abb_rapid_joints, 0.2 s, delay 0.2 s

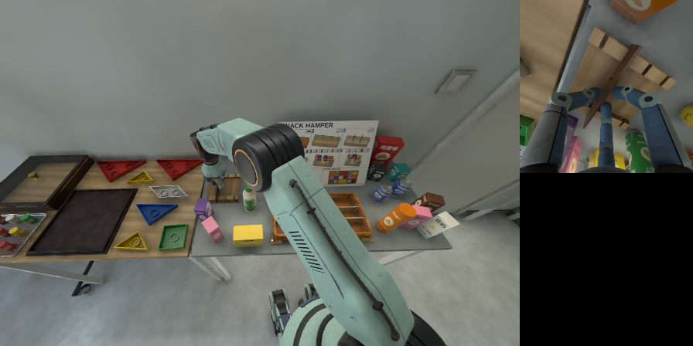R joints -30 49 66 -5 57 129, 525 323 851, -1 1 -100, -11 -99 -1, 19, tips 0 -18 146, 15 9 146, -15 8 146. Torso joints 248. Base. Camera 49 200 1490, 62 -9 -78, -14 -99 0
MoveAbsJ [-30.3,49.3,66.4,-4.9,56.6,129.0], vmax, fine, tool0;
g_MoveTo 18.8;
Set_thumb [0.0,-17.6,146.3];
Set_index [15.2,9.1,146.3];
Set_middle [-14.6,8.4,146.2];
Set_torso [247.9];
Set_base [0.0,0.0,0.0];

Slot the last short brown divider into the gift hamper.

MoveAbsJ [-30.3,49.2,66.5,-4.9,56.6,129.0], vmax, fine, tool0;
g_MoveTo 9.7;
Set_thumb [0.0,-13.6,146.3];
Set_index [11.3,7.1,146.3];
Set_middle [-10.6,6.4,146.2];
Set_base [-0.2,-0.1,0.0];
